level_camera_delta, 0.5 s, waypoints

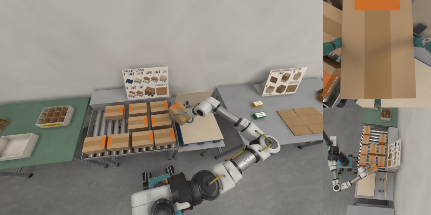R 177 891 499, -28 89 36, 96 23 17, 130, tips 0 -71 199, 62 37 200, -62 37 200. Base. Head -12 57. Camera 1066, 0 84 54, 100 1 0

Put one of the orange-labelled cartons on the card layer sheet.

R691575517500538499486t500536499i454468495m546472496 B500500500
